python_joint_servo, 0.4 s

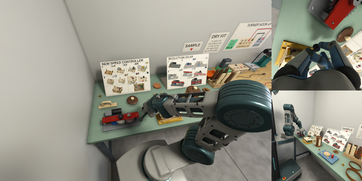R joints 95 -129 -5 143 23 24 41, 358 -103 80, 41 -15 -90, 84 -30 44, 0, tips 0 29 121, 20 0 160, 0 30 158, -19 0 160. Torso joints 575. Base. Camera 15 133 698, 65 -26 -71, -37 -93 0
arm.servo_j([1.662, -2.251, -0.080, 2.494, 0.401, 0.416, 0.714])
arm.gripper.move(0.000)
arm.move_thumb(0.000, 0.029, 0.121)
arm.move_index(0.020, 0.000, 0.160)
arm.move_middle(0.000, 0.030, 0.158)
arm.move_ring(-0.019, 0.000, 0.160)
torso.move(0.575)
base.move(0.000, 0.000, 0.000)

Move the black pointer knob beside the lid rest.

arm.servo_j([1.719, -2.281, -0.030, 2.503, 0.377, 0.357, 0.717])
arm.gripper.move(0.001)
arm.move_index(0.017, 0.000, 0.159)
arm.move_ring(-0.016, 0.000, 0.158)
